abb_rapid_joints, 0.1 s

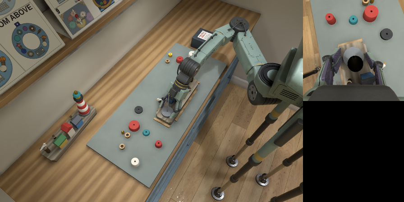R joints 53 97 -84 136 95 -60 9, 573 203 69, 12 47 -87, 97 -25 0, 69. Torso joints 619. Base. Camera 320 730 977, 32 -48 -82, -84 -54 -1
MoveAbsJ [53.4,96.8,-84.0,136.4,94.7,-60.5,9.2], vmax, fine, tool0;
g_MoveTo 68.8;
Set_torso [619.0];
Set_base [0.0,0.0,0.0];

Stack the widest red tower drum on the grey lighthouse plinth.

MoveAbsJ [54.2,96.9,-82.9,136.5,95.9,-61.1,8.5], vmax, fine, tool0;
Set_base [-0.1,0.0,0.0];
